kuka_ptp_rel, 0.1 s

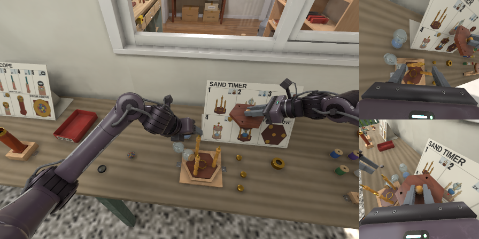R joints 96 61 -113 88 -22 29 -108, 630 -217 1061, 41 70 -59, 86 -51 0, 20. L joints 37 25 -36 106 -76 -43 -55, 527 7 1022, 43 -46 -78, -13 -88 45, 68. Torso joints 808. Base. Head 6 47. Camera 136 6 1519, 68 7 -73, 10 -99 0

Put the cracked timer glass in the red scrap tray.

R: PTP_REL {A1 0.09, A2 0.06, A3 0.01, A4 0.05, A5 -0.07, A6 0.03, A7 0.01}
R: GRIP(9.7)
L: PTP_REL {A1 3.63, A2 2.01, A3 -3.20, A4 -4.55, A5 0.02, A6 6.16, A7 6.29}
